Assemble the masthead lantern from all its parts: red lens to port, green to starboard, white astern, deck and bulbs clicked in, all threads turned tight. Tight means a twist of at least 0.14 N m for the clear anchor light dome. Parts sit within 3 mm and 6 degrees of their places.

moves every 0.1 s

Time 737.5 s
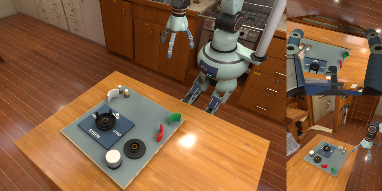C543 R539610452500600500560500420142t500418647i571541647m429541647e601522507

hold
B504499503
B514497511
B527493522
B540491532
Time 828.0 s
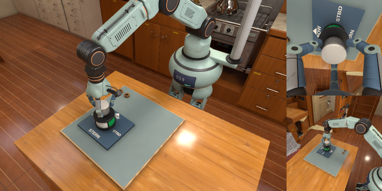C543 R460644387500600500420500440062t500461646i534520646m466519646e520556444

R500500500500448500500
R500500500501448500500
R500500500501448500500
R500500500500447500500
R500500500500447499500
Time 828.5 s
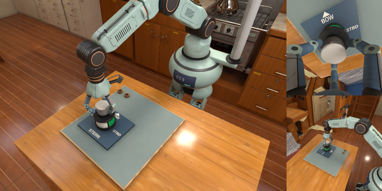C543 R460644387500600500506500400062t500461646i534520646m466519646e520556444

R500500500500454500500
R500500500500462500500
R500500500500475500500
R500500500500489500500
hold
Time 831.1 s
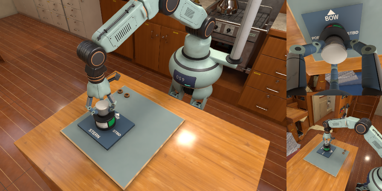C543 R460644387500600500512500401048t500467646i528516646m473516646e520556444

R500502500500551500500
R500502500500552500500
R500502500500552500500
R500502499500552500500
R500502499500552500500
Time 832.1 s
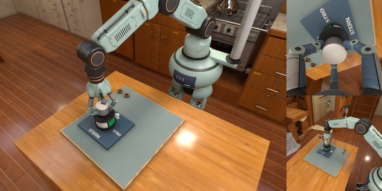C543 R460644388500600500403500522048t500467646i527516646m472515646e520556444

R500501499500552500500
R500501499500551500500
R500501499500552500500
R500501499500552500500
R500501499500551501500
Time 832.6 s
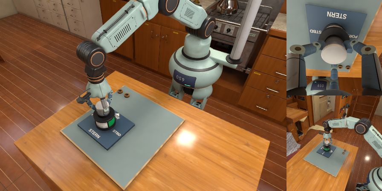C543 R460644388500600500454500589048t500468646i527516646m472516646e520556444

R499501499500551501500m514490495
R499501499500552500500
R499501499500547500500i484495494m512487494
R500501499500539500500i481500495m509482495
R501500499500525500500i481507495m506477494
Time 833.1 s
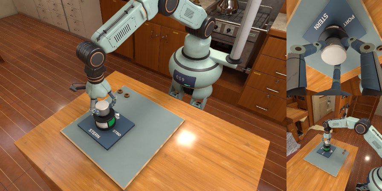C543 R460644388500600500545500589047t500468646i530508645m478524646e520556444

R501500499500512500500i481508496m505475494
Ri481509496
hold
hold
Rt500506498i492501498m504488498
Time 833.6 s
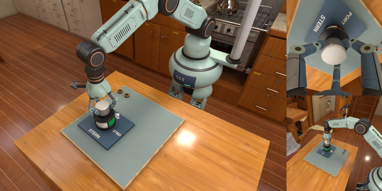C543 R460644388500600500553500585047t500468646i528511646m477523646e520556444

R501497499t500501500i500499500m501500500
R501485498t500498500i502500500m499502500
R501471499t500496500i503501500m496502500
R505461505t500489500i509507500m489503500
R511460512t500478501i519516500m476506500
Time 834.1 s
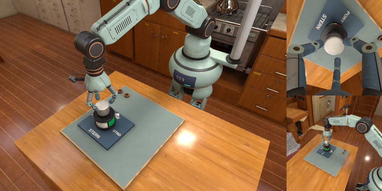C543 R461634388500600500554500584058t500463646i533513646m473526646e522552446

R520466520t500469500i526520500m469510500
R528474527t500464500i530522500m465514500
R532479530t500476501i523516500m474511500
R530482529t500488500
R525486524t500494499
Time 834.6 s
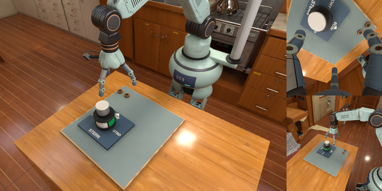C543 R475619402500600500554501584142t500421648i570540647m431541647e536532459

R518490517m498500500
R509495509
hold
hold
hold
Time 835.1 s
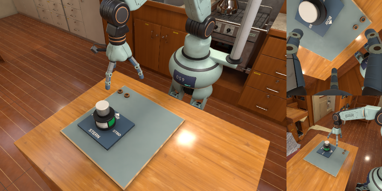C543 R480617406500600500554500584142t500418646i571541647m429541647e540527463

hold
hold
hold
hold
hold
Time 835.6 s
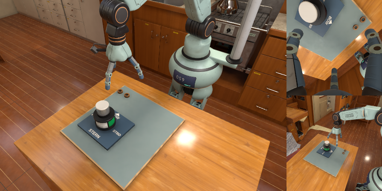C543 R480617406500600500554500584142t500418646i571541647m429541647e540528462

hold
hold
hold
hold
hold
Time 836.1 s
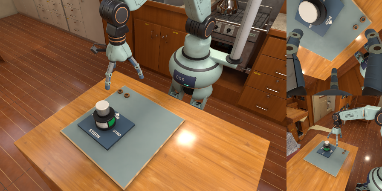C543 R480617406500600500554500584142t500418646i571541647m429541647e540528462

done
